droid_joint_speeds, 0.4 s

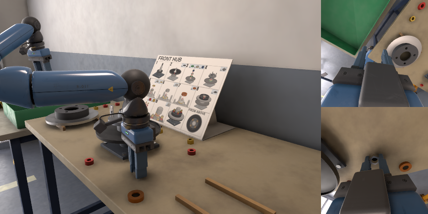R joints 22 7 81 0 -88 -10, 448 -361 13, 0 1 -100, -20 -98 -1, 26. L joints 25 9 110 0 -110 0, 461 395 186, 14 7 -99, 42 -91 0, 46. Torso joints 837. Base. Camera 118 -850 341, 62 74 -26, 76 -65 -2

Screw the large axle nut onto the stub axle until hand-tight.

[-0.01, -0.02, 0.21, 0.00, -0.19, -0.03, 1.00, 0.00, 0.00, 0.00, 0.00, 0.00, 0.00, 0.51, 0.000, 0.000, 0.000, 0.000]
